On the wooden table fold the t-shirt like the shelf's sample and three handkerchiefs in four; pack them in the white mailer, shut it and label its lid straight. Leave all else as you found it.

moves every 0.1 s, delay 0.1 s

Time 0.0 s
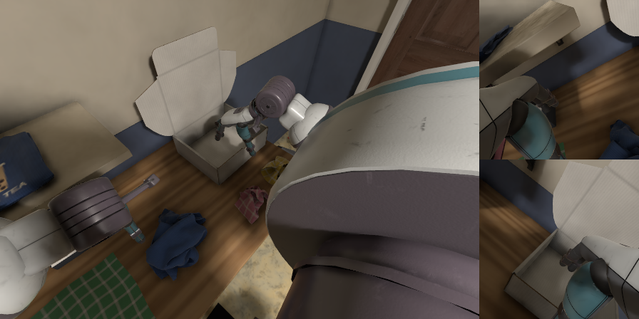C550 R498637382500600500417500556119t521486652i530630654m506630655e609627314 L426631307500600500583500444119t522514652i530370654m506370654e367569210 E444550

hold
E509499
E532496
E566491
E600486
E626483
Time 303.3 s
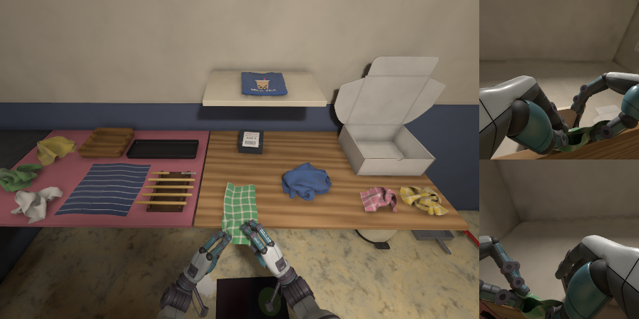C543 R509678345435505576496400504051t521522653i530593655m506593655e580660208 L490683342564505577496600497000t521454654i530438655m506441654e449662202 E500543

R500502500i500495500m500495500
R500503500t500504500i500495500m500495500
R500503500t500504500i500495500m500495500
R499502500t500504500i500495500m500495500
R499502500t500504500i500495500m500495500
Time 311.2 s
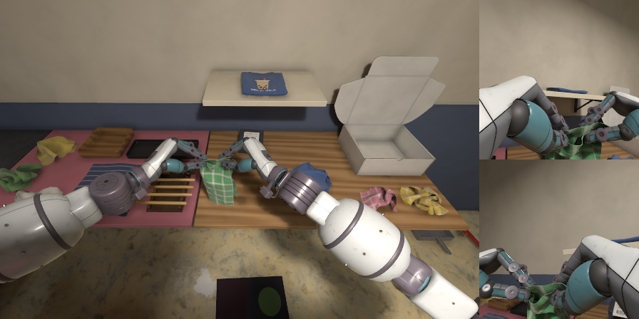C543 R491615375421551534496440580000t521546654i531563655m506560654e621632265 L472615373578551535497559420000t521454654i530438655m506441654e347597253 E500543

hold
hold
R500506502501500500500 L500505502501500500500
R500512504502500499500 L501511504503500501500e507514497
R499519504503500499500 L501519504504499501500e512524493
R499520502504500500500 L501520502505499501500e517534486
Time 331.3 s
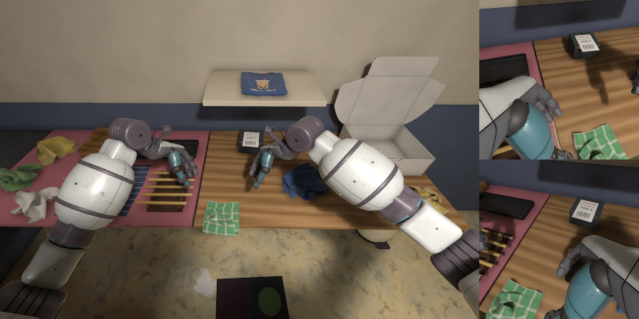C543 R517642380457585470495531595069t521513653i530602655m506603655e623612289 L458642380544585470496469405069t521487653i530398655m506397655e390633273 E500543

R515488495516497498500 L496488495516502502500
R515489495515497498500 L497488494515503502500
R515488496515498498500 L497488495515503503500
R515488496516498498500 L497488495516502503500
R515489495516497498500 L497490494516502502500
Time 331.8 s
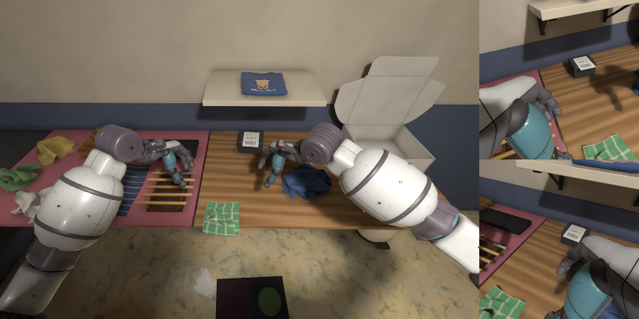C543 R526636379461592494491503600070t521513653i530603655m506603655e635609279 L456635379538592495492497400070t521487653i530397655m506397655e386636262 E500543

R515488495516497498500 L497489494516503502500
R516488495516498497500 L496489495515503503500
R515490495515498497500 L497489495515502503500
R515490496515498498500 L497490495516502503500
R515491497515497498500 L497490495515503503500
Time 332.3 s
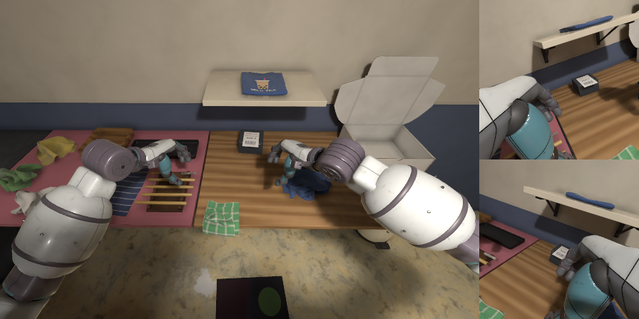C543 R534629377466592519486475596070t521513653i530603655m506603655e644607266 L454629377534592520488525404070t521487653i530397655m506397655e382638249 E500543

R513493496513498498500 L497492496512502502500
R509494497509499499500 L498494498509501501500
R504497499505499500500 L499498499505501501500
hold
L500501500500500500500
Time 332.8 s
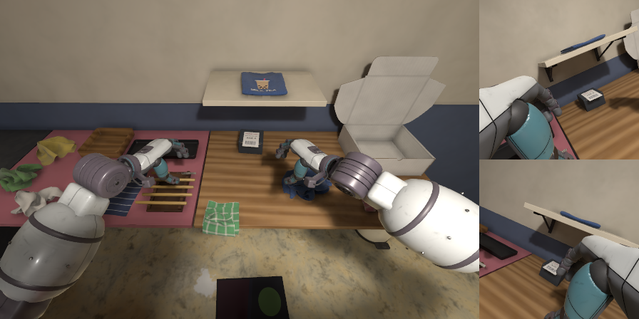C543 R539626377467588534483459590070t521513653i530603655m506603655e648606260 L453626376532588534484541410070t521487653i530397655m506397655e380639244 E500543

hold
L500500500
B500497500
B500493500
B500487500
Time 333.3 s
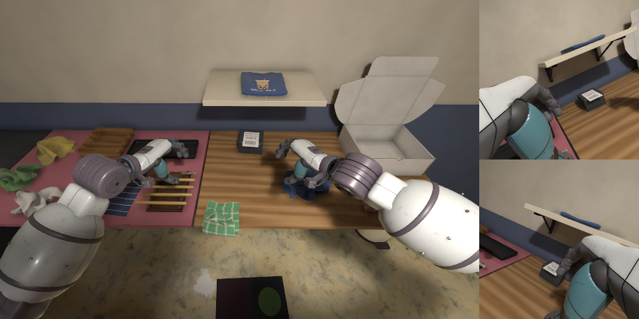C543 R539626377467588534483459590070t521513653i530603655m506603655e649606260 L453626376532588534484541410070t521487653i530397655m506397655e381639243 E500543

B500482500
R503500500500500500500 B500478501
B500474501
B500470501
B500467501
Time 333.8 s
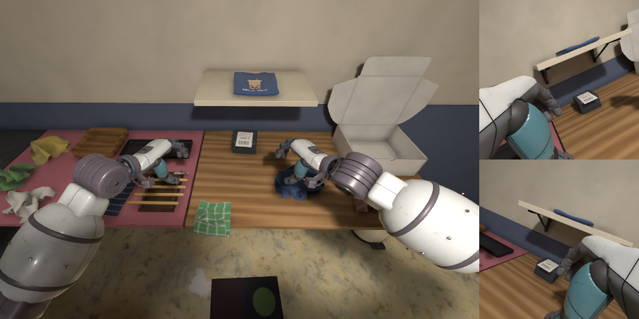C543 R539626377467588534483459590070t521513653i530603655m506603655e650606260 L453626376532588534484540410070t521487653i530397655m506397655e382639243 E500543

R501501500 B500464501
B500463500
B500462500
B500462501
B500462501
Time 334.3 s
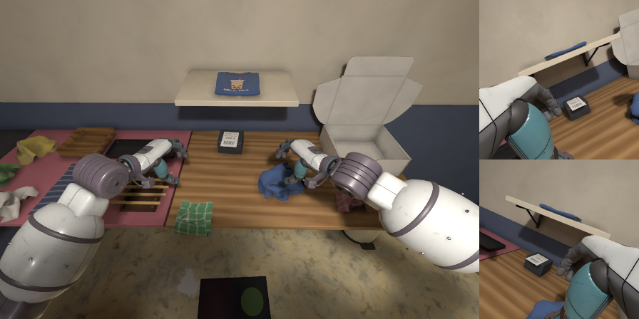C543 R539626377467588534483459590070t521513653i530603655m506603655e650606260 L453626376532588534484540410070t521487653i530397655m506397655e382639243 E500543

B500463501
B500465501
B500467501
B500471500
B500475500
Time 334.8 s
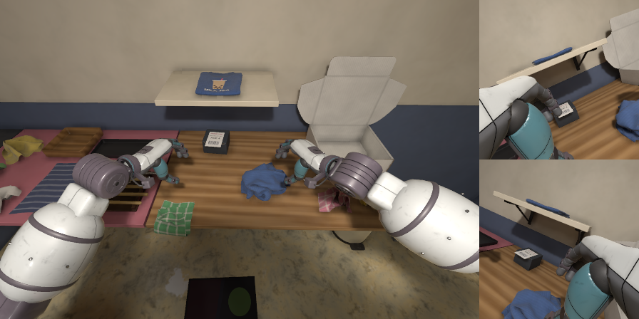C543 R539626377467588534483459590070t521513653i530603655m506603655e649606259 L453626376532588534484540410070t521487653i530397655m506397655e381639243 E500543

B500479501
B500484501
B500489500
B500494500
hold
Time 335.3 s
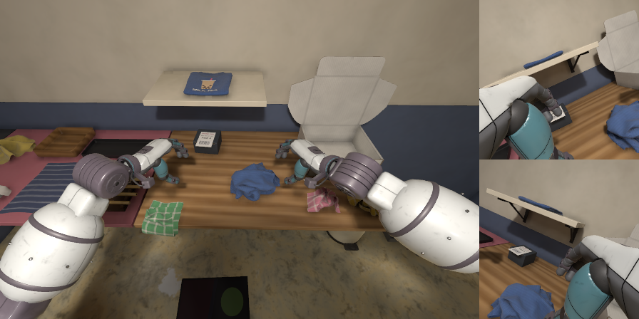C543 R539626377467588534483459590070t521513653i530603655m506603655e648606260 L453626376532588534484540410070t521487653i530397655m506397655e380639243 E500543

hold
hold
hold
hold
R507504505499499500500t500504500i500499500m500498500
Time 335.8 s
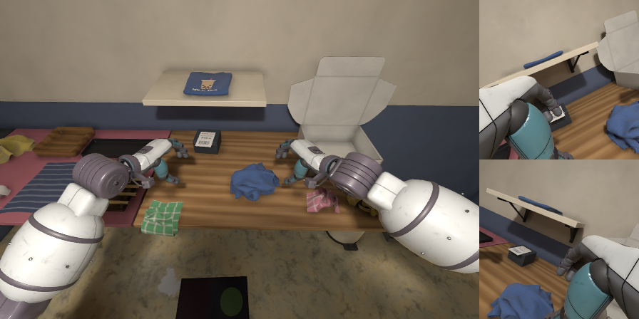C543 R539626377467588534483459590070t521513653i530603655m506603655e648606260 L453626376532588534484540410070t521487653i530397655m506397655e381639243 E500543

R513509512498498500500t500508500i500495500m500495500
R520514519496498500500t500507500i500492500m500495500
R525518524495497499500t500505500i500496500m500495500
R529520526494497499500t500503500i500495500m500495500
R529520526494497500500t500503500i500496500m500495500
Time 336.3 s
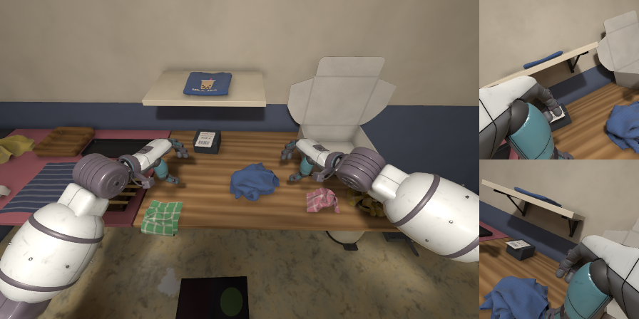C543 R548633385467590527479465591057t521520653i530597655m506598655e651600263 L453626376532588534484540410070t521487653i530397655m506397655e380639243 E500543

R529520526494497500500m500499500
R528519525495497499500t500499500m500499500
R523516521496497499500t500501500i500499500m500499500
R516511515497498500500
R508506508498499500500
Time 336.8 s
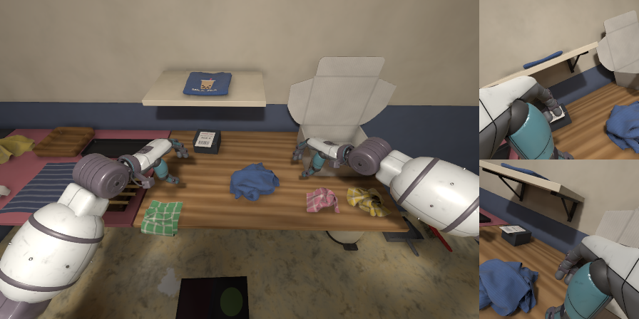C543 R561643396466593516473474593051t521522653i530593655m506594655e651594269 L453626376532588534484540410070t521487653i530397655m506397655e380639243 E500543

hold
R501500500
hold
R500500500t500501500i500497500m500498500 Lt501496500i500501500m500502500
R497501500502498500500t500505500i500494500m500495500 L503504501499500501500t501492500i500505500m500505500
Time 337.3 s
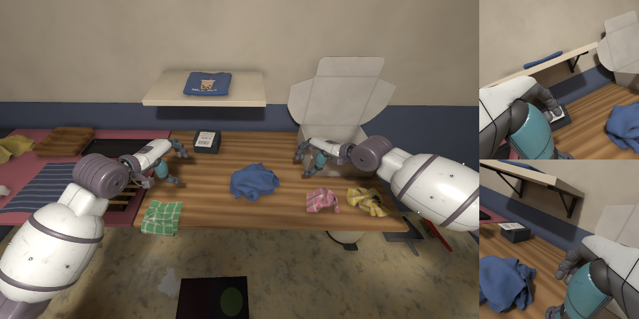C543 R563643398466593515473475593050t521523653i530593655m506593655e651594269 L453626376532588534484540410070t521487653i530397655m506397655e380639243 E500543

R495503500504495501500i500494500m500495500 L507508503498499501500
R494505500507491502500m500495500 L512513504497498502500t500495500i500505500m500505500
R492506501509489503500t500499500m500499500 L516516505495498502500t500501500i500501500m500501500
R491506502510488503500t500503499i500497499m500498499 L518517506495498502500t500497500i500503500m500502500
R491506502509488503500t500501500i500500499m500499500 L517518507495498503500t500501500i500502500
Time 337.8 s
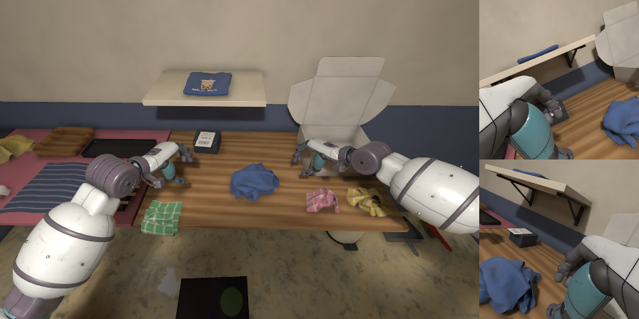C543 R559645398461590520462464585040t521526653i530586655m506588655e650595270 L458632378529591530485535407058t522481653i530402655m506402655e387642248 E500543

R491506501509488503500t500501500i500499500 L517519506495498503500t500498500
R491506501510488503500t500505500i500497500m500498500 L517517506495498503500t500493499i500505499m500504499
R490507501510488502500t501510498i500493499m500496499 L516518505495498503500t500499500i500502500m500501500
R490507502510488502500t500501500i500501500m499500500e481531498 L516518505495498503500i501500500
R490506502510488503500m500501500e478531499 L517518506496498502500i500498500
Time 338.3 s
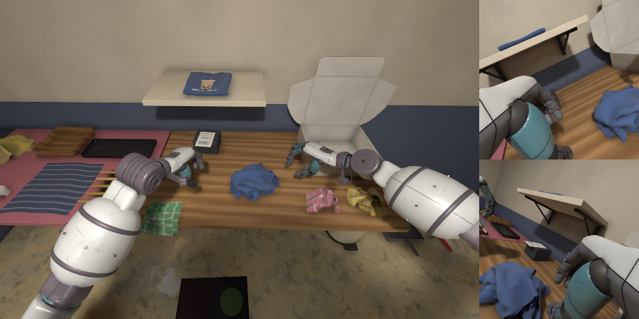C543 R554648399453584526447449568028t522534652i530581654m506584654e644606269 L467642380523595522487526404050t522476653i530407654m506405654e396645254 E500543

R490507501510488503500 L517519506495498502500
R490506502510488503500m500501500 L517518506495498503500t500501500
R490507502510488503500 L516518506495498503500
R490507502510488503500 L517519506496498503500
R491506502509489502500 L516518506496498503500
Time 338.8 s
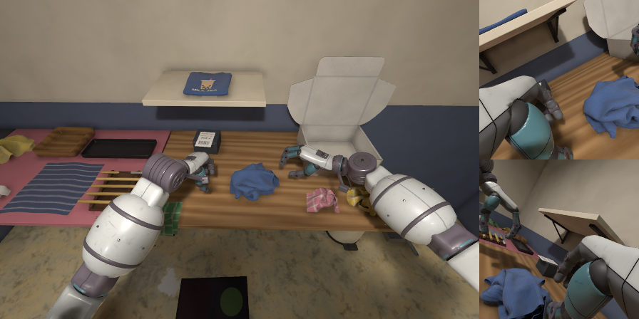C543 R548651400442576529438436544036t521530653i530586654m506586654e631620270 L475652383518597514489516402054t522479653i530405654m506405655e405647260 E500543

R492505501507491502500 L514514504496498502500
R494504501505493501500 L510510503497498501500
R497503500503496500500 L505506501
R499500500
hold
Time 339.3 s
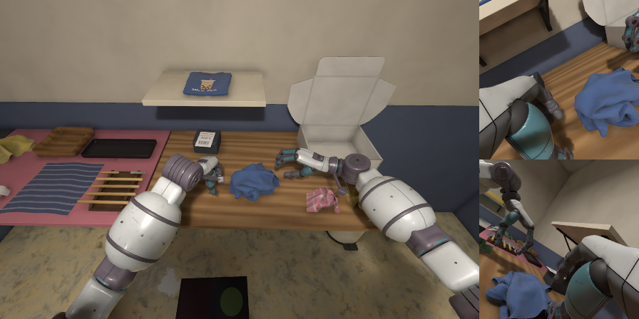C543 R545653401437572529434430529036t521530653i530586654m506586654e624624273 L480657385515598510492511401054t522479653i530405654m506405655e410648263 E500543

hold
hold
hold
R500500501 L499500501
R499501501
hold
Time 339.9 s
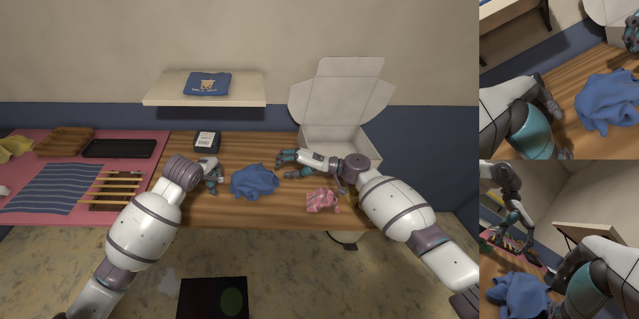C543 R545653401437572529434430529036t521530653i530586654m506586654e624624273 L480657385515598510492511401054t522479653i530405654m506405655e410648263 E500543

hold
hold
R499503501
R498508501
R496513502
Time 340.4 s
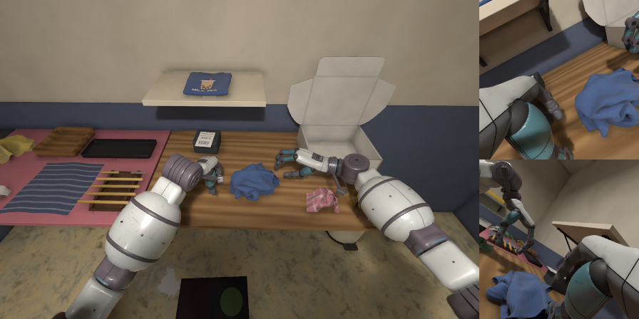C543 R545655401437572529434430529036t521530653i530586654m506586654e623625274 L480657385515598510492512401054t522479653i530405654m506405655e410648263 E500543

R494516503499500501500
R492517504e490505505
R490516504e491504506
R488513504
R486511504
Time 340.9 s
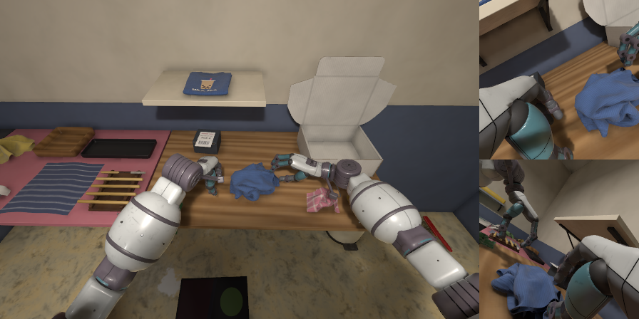C543 R540663403436571528435430530036t521530653i530586654m506586654e618627276 L480657385515598510492511401054t522479653i530405654m506405655e410648263 E500543

R488508504
R490506503
R496503502
R499501501
hold
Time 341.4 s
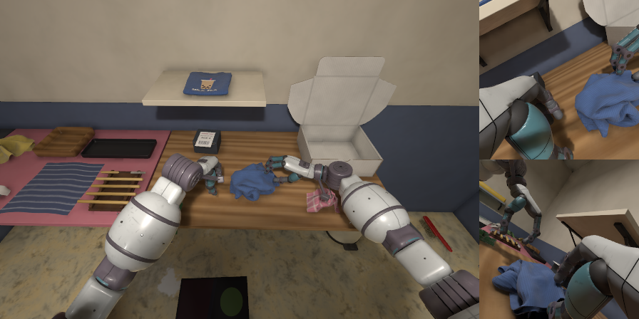C543 R536665404436572528435430530036t521530653i530586654m506586654e614629278 L480657385515598510492512401054t522479653i530405654m506405655e410648263 E500543

hold
Rt500502500i500499500m500499500
Rt500505500i500496500m500495500
hold
Rt500504500i500495500m500495500
Rt500503500i500495500m500495500
Rt500503500m500495500
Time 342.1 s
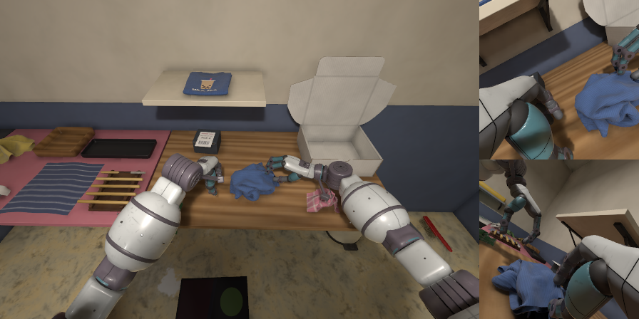C543 R536665404436572528435430530025t522535653i530580655m506580654e614629278 L480657385515598510492512401054t522479653i530405654m506405655e410648263 E500543

Rt500503500i500495500m500495500
Rt500504500i500495500m500495500
Rt500504500i500495500m500495500
Rt500504500i500495500m500495500
Rt500504500i500495500m500495500
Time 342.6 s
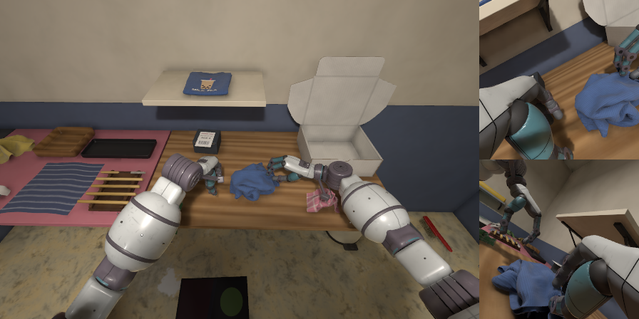C543 R536665404436572528435430530012t522540653i529573655m506572654e614629278 L480657385515598510492511401054t522479653i530405654m506405655e410648263 E500543

Rt499504500i500495500m500495500
Rt499504500i500495500m500495500
Rt500504500i500494500m500495500
Rt500504500i500494500m500495500
Rt500505500i500494499m500495500
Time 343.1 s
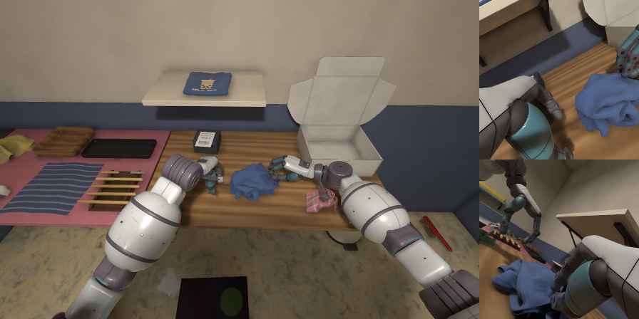C543 R536665404436572528435430530000t521546653i530565655m506565655e614629278 L480657385515598510492512401054t522479653i530405654m506405655e410648263 E500543

Rt500505500i500495499m500495500
Rt500506500
Rt500507499
Rt501507498i500495498m500498499
Rt501512496i500491497m501496498
Rt502517494i499487495m501494497
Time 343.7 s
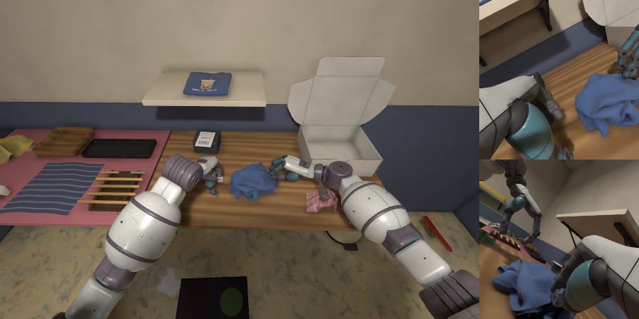C543 R536665404436572528435430530000t521547654i530564655m505562655e614629278 L480657385515598510492512401054t522479653i530405654m506405655e410648263 E500543

Rt502518494
hold
hold
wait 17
R499491498 L498499498502500498500t500503500i500497500m500497500
R497480497500501500500 L496498495504500495500
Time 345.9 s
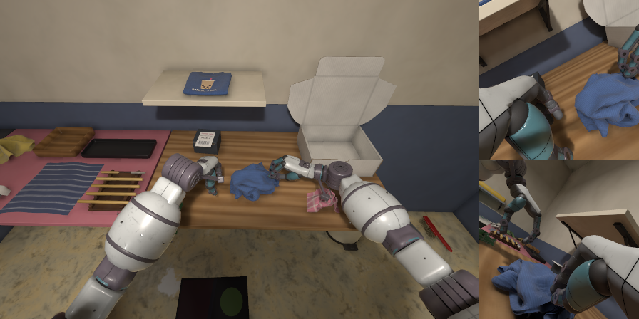C543 R536664404436572528435430530000t520549653i529561654m506561655e615629277 L480657385516598511492512401055t522479653i530405654m506404655e410648262 E500543

R495467494501502500500 L494497491507500492500t500503500
R494459492501502500500e522487494 L493495489509500490500
R494455492500502500500 L493496488510500489500
R495455492500502500500 L493495490510499488500
R494459492501502501500 L493497490507496488500
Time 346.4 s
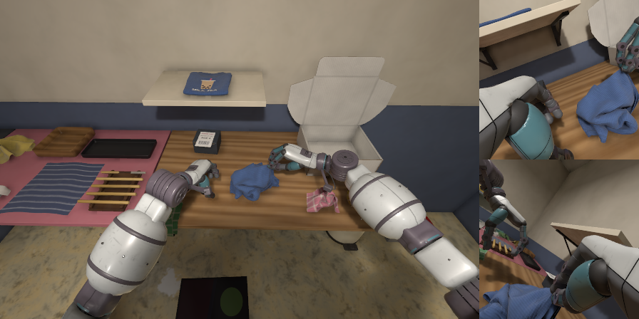C543 R533644401438572531436431532000t520549653i529561654m506561655e626622275 L477654380533591525496528404060t521482653i530402654m506402655e405652246 E500543

R494461491501501502500e516487496 L494497491504493487500
R494463491501501503500e514488497 L496497491501491487500
R496465491501501503500e513490496 L497498492499490487500
R495467490502501503500e511492496 L497499492497489487500
R496466491502500503500 L497498492497489487500
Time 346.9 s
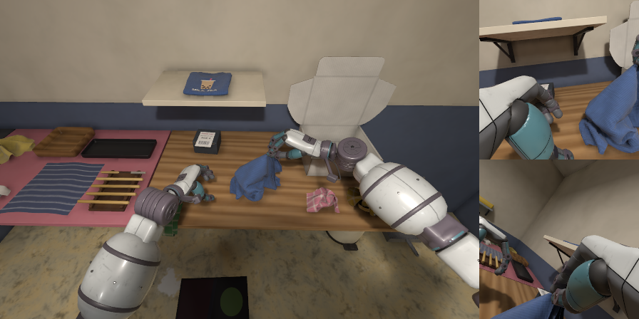C543 R531627396437569534439428532000t520549653i529561654m506561655e632617273 L476653377547582533515529405060t521482653i530402654m506402655e411656235 E500543

R495466491502500503500m500495497 L497497492498488487500
R495467490501501503500 L497499492498488488500
R495467490501501503500e511489498 L498499492498489488500e520506482
R496466490502501503500e511487499 L498498493498489487500e509502485
R495467491502501503500 L497499493497489487500e505501486
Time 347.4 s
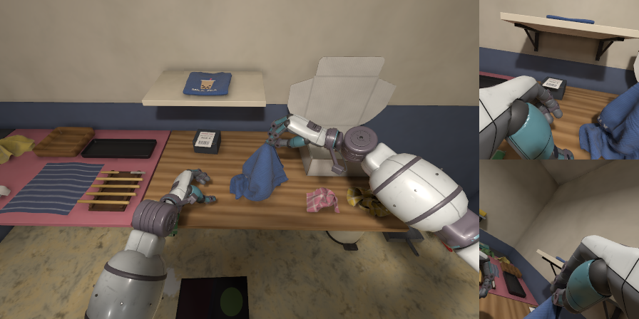C543 R528607391434565537443424531000t520549653i529561654m505560655e639610272 L475651373559570541542517411060t521482653i530402654m506402655e425661222 E500543

R494466491501501503500 L497498493497488487500e507502486
R495465491501501503500 L498499492498488488500e508502486
R495465490502500503500 L500499493498489488500e509502486
R496462491502500503500 L501498494500492490500e505500488
R496460493502501504500 L502498494501496492500e500499489
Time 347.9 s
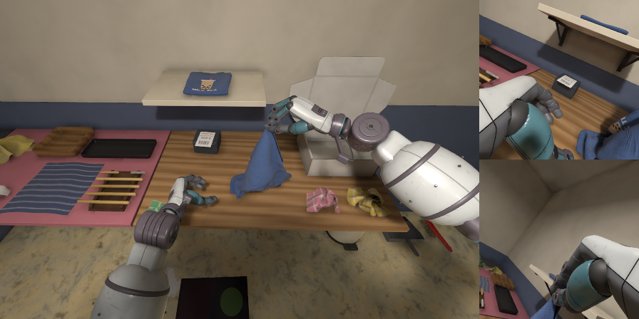C543 R525588386431561540447420530000t520549653i529561654m505560654e644602272 L474649369565557550560502420060t521482653i530402654m506402655e428661216 E500543

R496458494502501504500 L502499495502498494500e494499490
R496456493502501504500 L502499495503499495500e490498491
R496455494502501504500 L502499495504500496500e489498491
R496455494503501504500 L503499495504501496500e489497492
R496455493503501504500 L503499496503500495500e490497493
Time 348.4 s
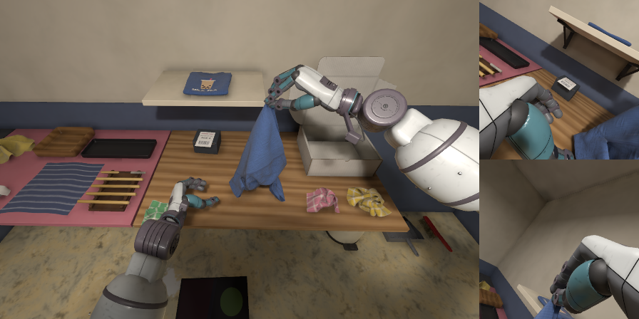C543 R523565383428554543453416528000t520549653i529561654m506560654e648592275 L475648367569548554562500421060t521482653i530402654m506402655e424660211 E500543

R497454494503501504500 L503498496503500495500e491497493
R497455494502501504500 L504500495503500496500
R496455494502501504500 L504500496504500496500
R497454494503501504500 L504499496504500496500
R497456494503501504500e506471506 L503499496503501496500
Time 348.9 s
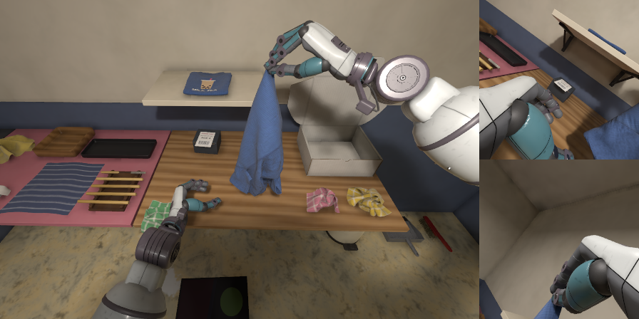C543 R521541380426547547460412525000t520549653i529561654m506560654e652579279 L477647365572539557562500422060t521482653i530402654m506402655e424660206 E500543

R497464495502501504500 L503499497503500496500
R498472496 L502499498502500497500
R499488498
R500494499501500501500
hold
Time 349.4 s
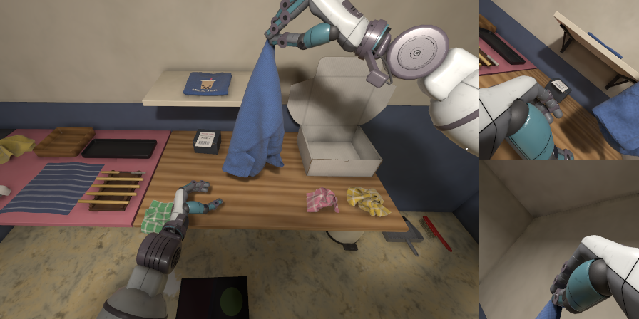C543 R520529378424544549463410523000t520549653i529561654m506560654e654570281 L478647364574535558562500421060t521482653i530402654m506402655e424660204 E500543

hold
hold
hold
hold
hold
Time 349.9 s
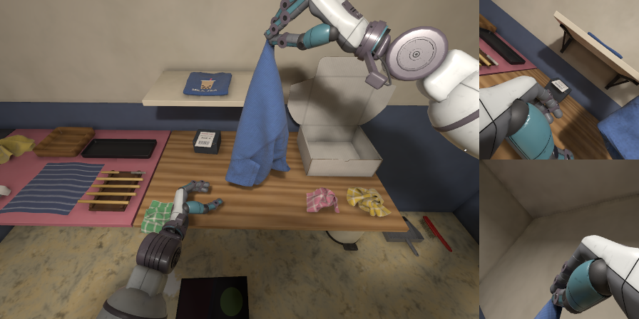C543 R520529378424543549464410523000t520549653i529561654m506560654e654570281 L478647364574535558562500421060t521482653i530402654m506402655e424660204 E500543

hold
hold
hold
hold
hold
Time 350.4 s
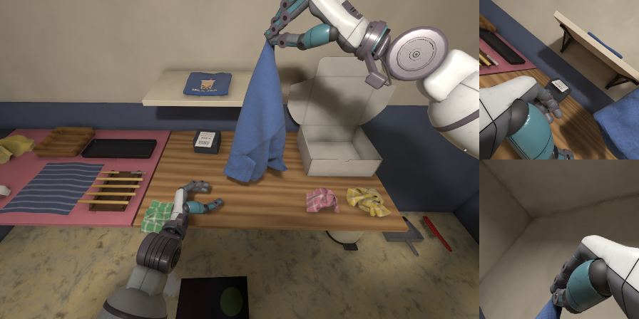C543 R520529378424543549464410523000t520549653i529561654m506560654e654570281 L478647364574535558562500421060t521482653i530402654m506402655e424660204 E500543

hold
hold
hold
hold
hold
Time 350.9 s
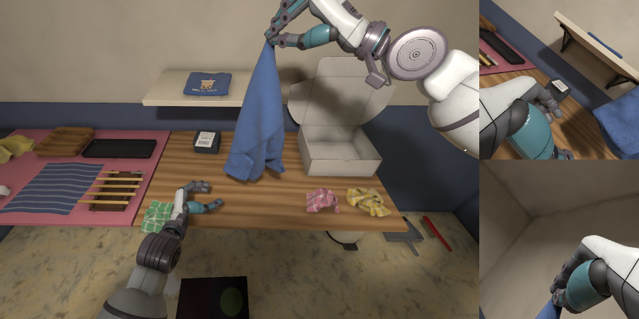C543 R520529378424543549464410523000t520549653i529561654m506560654e654570281 L478647364574535558562500421060t521482653i530402654m506402655e424660204 E500543

hold
hold
hold
hold
hold
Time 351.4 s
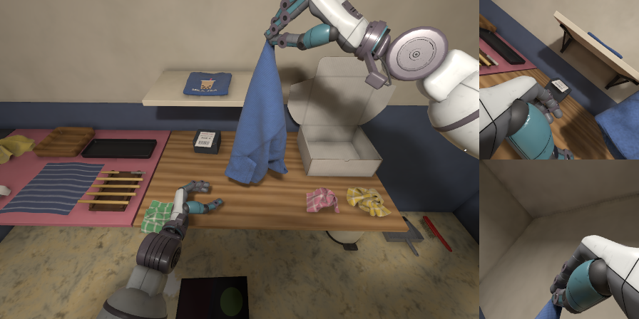C543 R520529378424543549464410523000t520549653i529561654m506560654e654570281 L478647364574535558562500421060t521482653i530402654m506402655e424660204 E500543

hold
hold
hold
hold
hold
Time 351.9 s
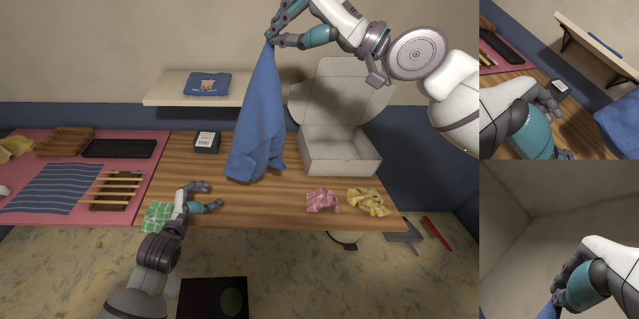C543 R520529378424543549464410523000t520549653i529561654m506560654e654570281 L478647364574535558562500421060t521482653i530402654m506402655e424660204 E500543

hold
hold
hold
hold
hold
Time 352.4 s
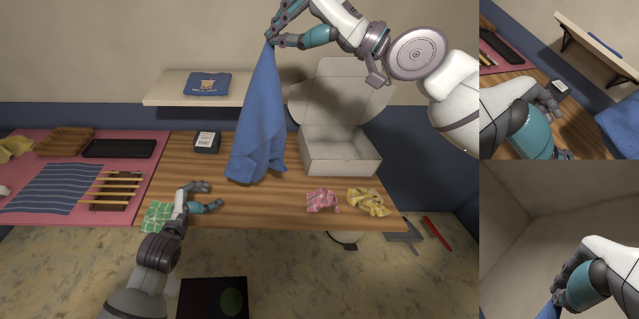C543 R520529378424543549464410523000t520549653i529561654m506560654e654570281 L478647364574535558562500421060t521482653i530402654m506402655e424660204 E500543

hold
hold
hold
hold
hold
